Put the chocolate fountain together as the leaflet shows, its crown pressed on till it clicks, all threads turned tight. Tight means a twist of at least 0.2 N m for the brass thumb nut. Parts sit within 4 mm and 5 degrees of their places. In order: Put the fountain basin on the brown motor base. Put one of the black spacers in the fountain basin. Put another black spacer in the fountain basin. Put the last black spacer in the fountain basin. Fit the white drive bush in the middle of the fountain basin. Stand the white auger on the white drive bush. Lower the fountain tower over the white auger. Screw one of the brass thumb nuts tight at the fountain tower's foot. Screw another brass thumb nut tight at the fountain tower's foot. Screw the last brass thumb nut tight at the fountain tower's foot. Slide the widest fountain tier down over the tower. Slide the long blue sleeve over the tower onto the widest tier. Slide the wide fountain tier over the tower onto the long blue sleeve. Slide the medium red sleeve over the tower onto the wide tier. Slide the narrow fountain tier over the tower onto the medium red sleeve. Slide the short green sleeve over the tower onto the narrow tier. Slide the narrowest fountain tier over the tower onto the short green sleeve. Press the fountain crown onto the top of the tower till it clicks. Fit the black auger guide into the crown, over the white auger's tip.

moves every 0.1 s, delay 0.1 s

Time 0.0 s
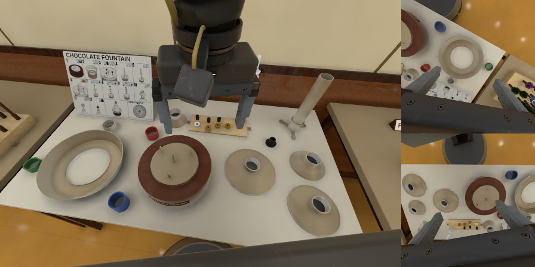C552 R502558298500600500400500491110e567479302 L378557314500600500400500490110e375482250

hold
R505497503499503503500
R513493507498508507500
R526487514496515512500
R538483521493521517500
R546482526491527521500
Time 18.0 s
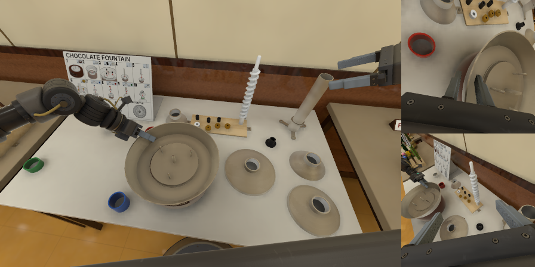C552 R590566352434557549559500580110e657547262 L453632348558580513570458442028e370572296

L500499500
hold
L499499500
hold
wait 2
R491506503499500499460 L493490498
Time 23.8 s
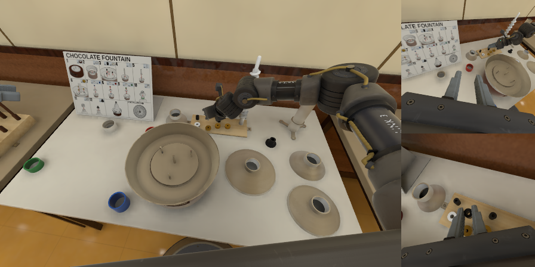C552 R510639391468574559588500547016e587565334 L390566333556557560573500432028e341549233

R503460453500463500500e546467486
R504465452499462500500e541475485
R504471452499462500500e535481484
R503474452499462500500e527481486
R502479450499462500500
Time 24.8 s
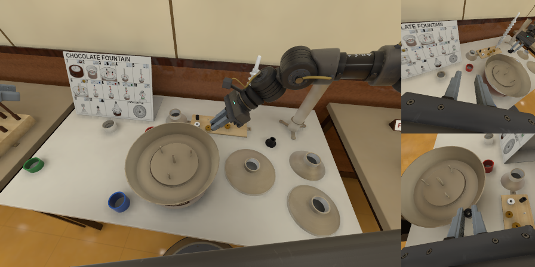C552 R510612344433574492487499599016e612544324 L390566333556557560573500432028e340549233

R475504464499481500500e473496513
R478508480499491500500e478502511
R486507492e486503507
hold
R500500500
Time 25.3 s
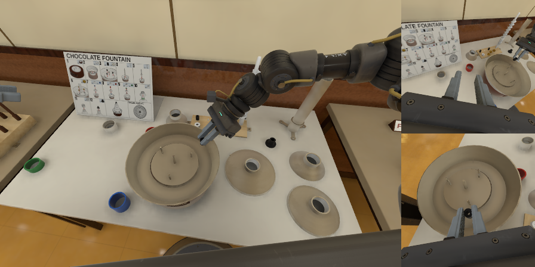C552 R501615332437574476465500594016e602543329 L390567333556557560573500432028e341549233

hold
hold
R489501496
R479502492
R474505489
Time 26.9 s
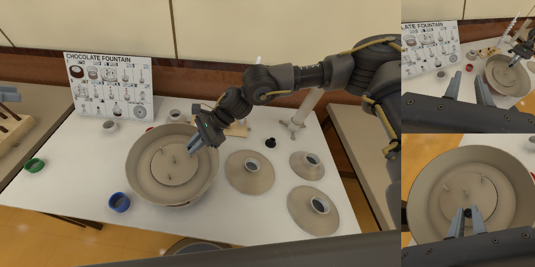C552 R490622328437574477465500594016e593550333 L390567333556557560573500432028e341549233

R500523500
R500518500
R500510500
hold
hold
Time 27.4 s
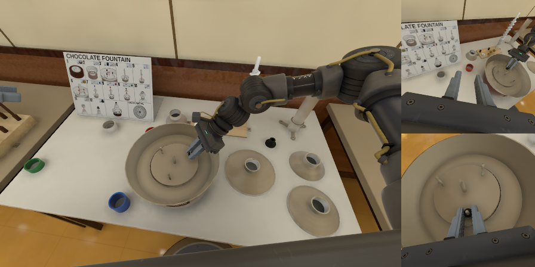C552 R490631328437574477465500594016e592555333 L390567333556557560573500432028e341549233

hold
R500501500500499500515
R500500500
hold
hold
hold
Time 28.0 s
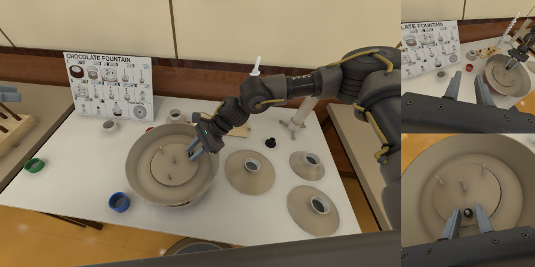C552 R490631328437574476465500593031e592555333 L390567333556557560573500432028e341549233

hold
R501499500
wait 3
R505490501e505490499
R510479505500501500500e511480497
R515467516500506499500e518473494
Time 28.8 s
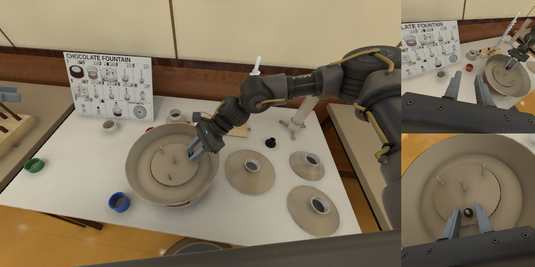C552 R492628328437574476465500594031e594551333 L390567333556557560573500432028e341549233

R516464528500511498500
R512473544501520497500
R507487556501528496500
R505497560500533496500
R506501559500534497500
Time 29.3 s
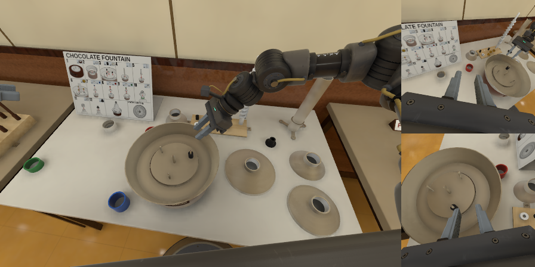C552 R497616344436576492488500599031e599544331 L390566333556557560573500432028e340549233

R507505556500534499500
R507509554501535500500e490505504
R507516555501535500500
R506523555501535501500
R502533554502533502500
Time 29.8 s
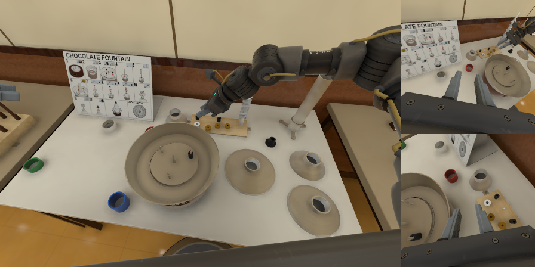C552 R500619372444578528544500590031e595545332 L390566333556557560573500432028e340549233

R500541552503531503500
R496546545503525502500
R495545536503518502500
R494537523502510501500
R495528512
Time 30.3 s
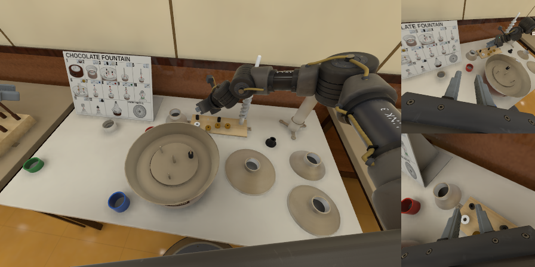C552 R500637395459575552579501561031e582561335 L390566333556557560573500432028e341549233

R496515504
hold
hold
hold
R498509502
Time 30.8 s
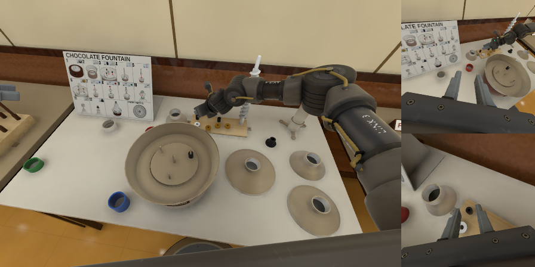C552 R498644398461574554581500558031e578567335 L390566333556557560573500432028e341549233

R496517504
R494523505500500499500
R494522506
R495519504
R497514504
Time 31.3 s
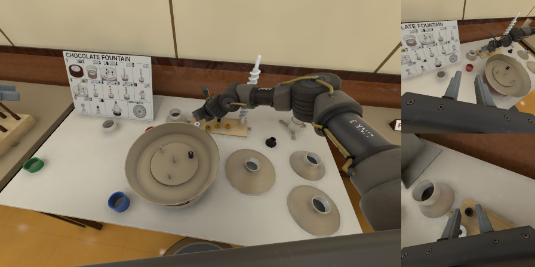C552 R496654400462575554581500558031e572573335 L390566333556557560573500432028e341549233

R498508502
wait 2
R500500500
hold
R500500500501500500469
hold
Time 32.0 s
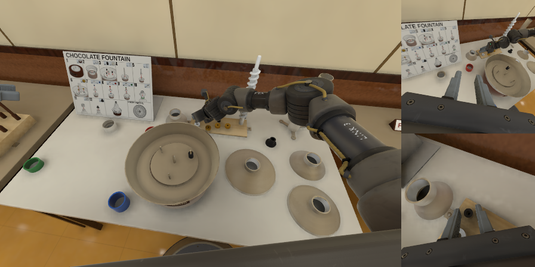C552 R495656401462575554581500558031e570575334 L390566333556557560573500432028e341549233

R501500500500500500500
hold
hold
hold
R500488500
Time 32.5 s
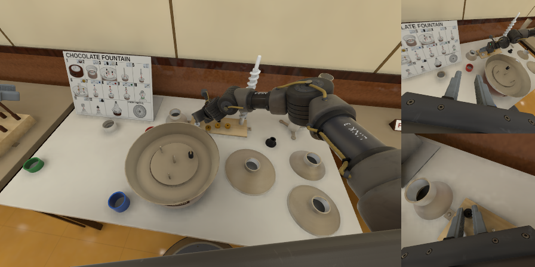C552 R496656401462574555581499558017e571575334 L390566333556557560573500432028e341549233

R500473498500499500500e507479504
R500456490500496500500e515467505
R500448479500490500500e526460503
R500445464500483500500
R500447453499476500500
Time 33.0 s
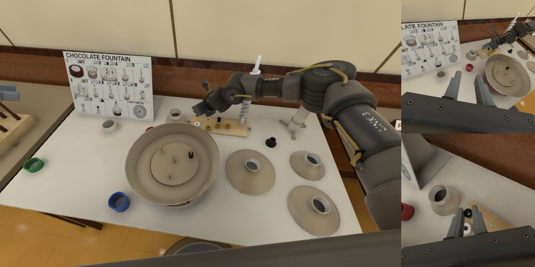C552 R496639396457574552576499565017e576564336 L390566333556557560573500432028e341549233

R498452445499470500500
R497456442499466500500
R495464442499464500500
R494469442500463500500
R493477443500463500500
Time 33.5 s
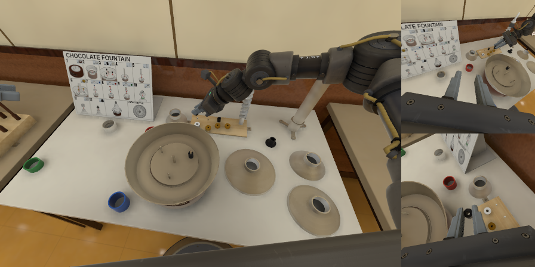C552 R494618370438575524535499594017e593548333 L390566333556557560573500432028e341549233

R493482443499463500500e504481497
R493486441499463500500
R493490437499463500500
R492495432499464500500
R491498430499465500500
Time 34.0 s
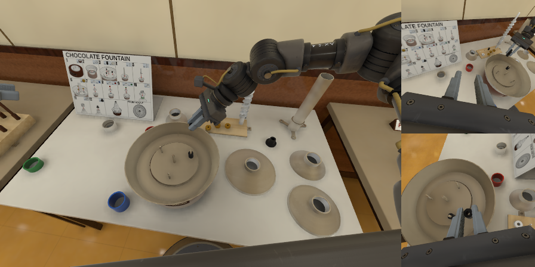C552 R491610341435575485476499597017e594539332 L390566333556557560573500432028e341549233

R488504432499471500500
R484508441500479500500e472500507
R482511457500488500500
R483510475
R490508489
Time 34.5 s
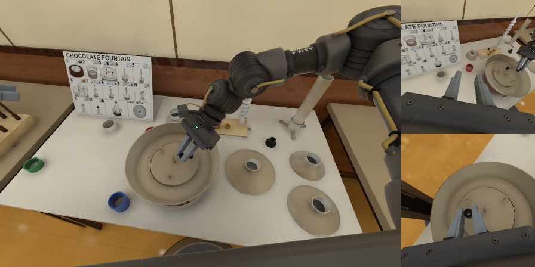C552 R484613314445575462442499582017e583539334 L390566333556557560573500432028e341549233

hold
R500500500
hold
hold
hold
R491501494
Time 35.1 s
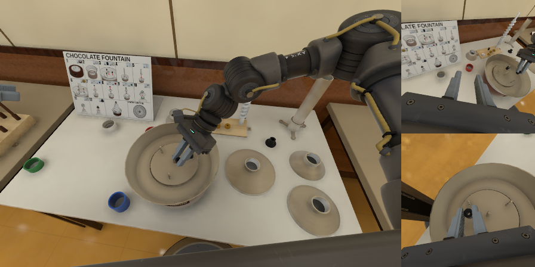C552 R483615312445575462442499582017e580540335 L390566333556557560573500432028e341549233

R482502487499499500500
R478505484
R480507487
R488510492
R495512496
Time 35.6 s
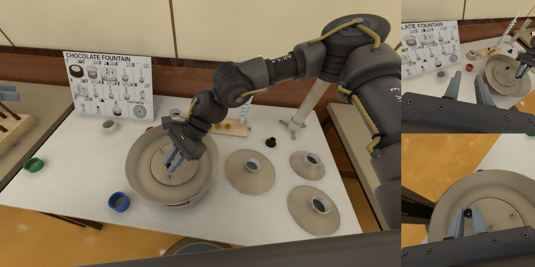C552 R475616308446574461441500581017e573543336 L390566333556557560573500432028e341549233

R500514499
R501514500
R501518500
R500522500
R500521500
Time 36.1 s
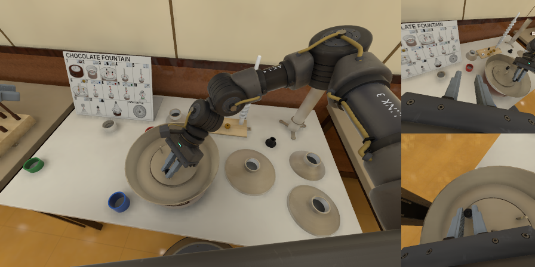C552 R474623307446574461442500581017e571548337 L390566333556557560573500432028e341549233

R500517500
R500510500
hold
hold
hold
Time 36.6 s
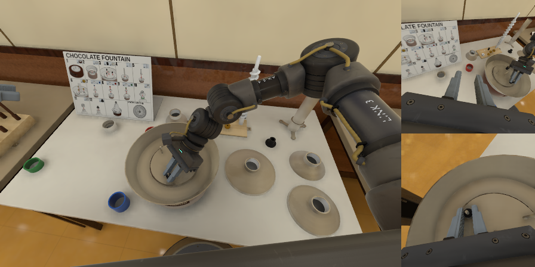C552 R474630307445574461442500581017e570553337 L390566333556557560573500432028e341549233

hold
R500500500
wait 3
R500500500500500500514
hold
hold
R501500500
hold
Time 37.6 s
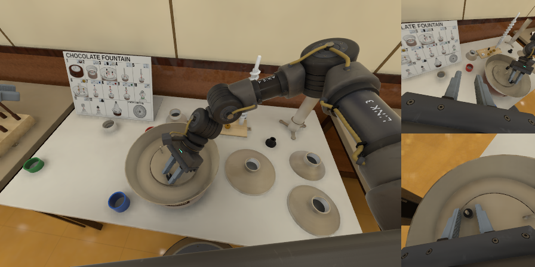C552 R474630307446574461442500581031e570553337 L390566333556557560573500432028e341549233

hold
hold
hold
R504489503
R510477508500501500500
R518464516501504500500
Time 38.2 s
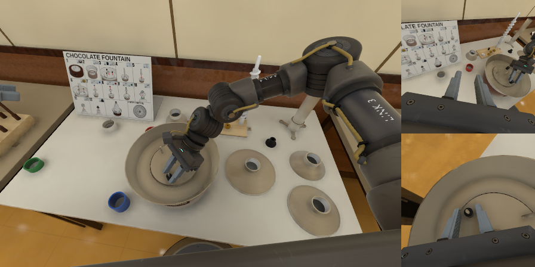C552 R476626308445574461442500581031e573550337 L390566333556557560573500432028e341549233

R525460525501508499500
R530466539501518497500
R533477551501527496500
R530489557501533496500e539488489
R526495557501534497500e530491490
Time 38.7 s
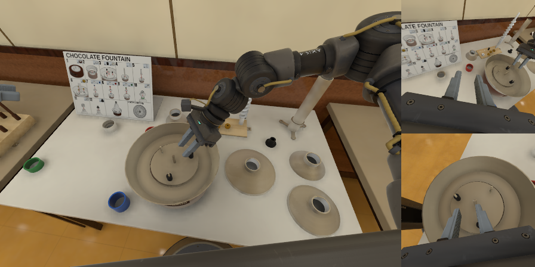C552 R488613325440577478466500594031e588540334 L390566333556557560573500432028e341549233

R523500557501535498500
R522504556500535499500
R521508554500535500500
R523512554500535500500
R524516552501535500500
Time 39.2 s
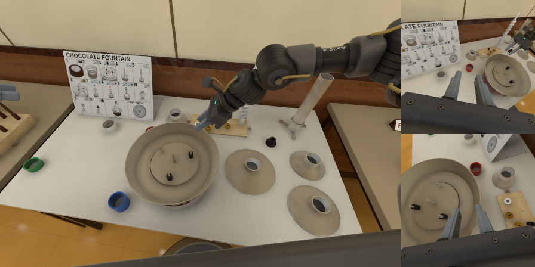C552 R499614352440578514524500597031e599540330 L390566333556557560573500432028e341549233

R526519552501535501500e501511501
R528523550502535501500
R531526548502535501500
R536532546502535501500
R538535545503534502500
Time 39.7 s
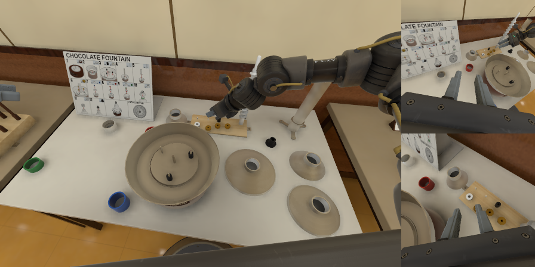C552 R513625376457577547574500568031e600547330 L390566333556557560573500432028e341549233

R534539540503529502500
R525540533503522501500
R513536523502513500500
R503527513
R499515506
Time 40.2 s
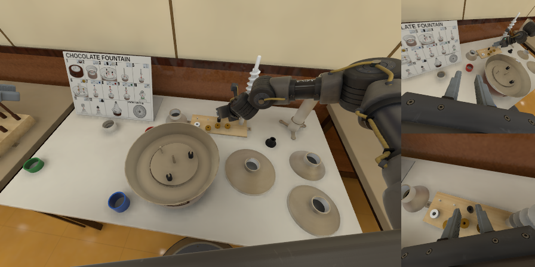C552 R525643393477575562594500535031e596562331 L390566333556557560573500432028e341549233

hold
R500501499500500500500
hold
hold
R498508502
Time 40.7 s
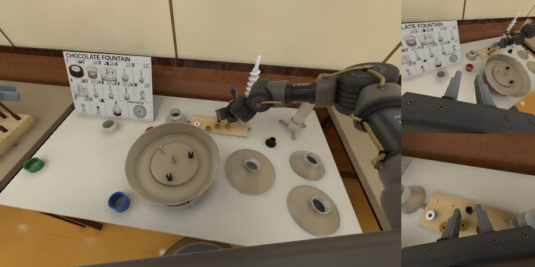C552 R525645393477574563594500535031e595563332 L390566333556557560573500432028e341549233

R496517504e491508502
R496523506
R496521507
R497518506
R498514505
